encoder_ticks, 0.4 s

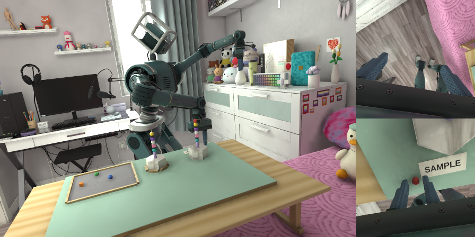R joints 79 61 -103 121 -108 73 -66, 357 -242 806, 0 0 -100, -77 -64 0, 29. L joints 126 42 -113 74 -65 100 -151, 517 295 1134, 0 0 -100, 0 -100 0, 110. Torso joints 369. Base. Camera 649 -1224 1197, -37 90 -24, 93 35 -11
2941,2740,873,3429,825,2884,1296,29,3485,2523,768,2889,1304,3186,332,110,369,0,0,2048

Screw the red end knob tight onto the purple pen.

2924,2733,866,3416,807,2868,1296,29,3484,2521,768,2887,1304,3187,331,110,368,0,0,2048
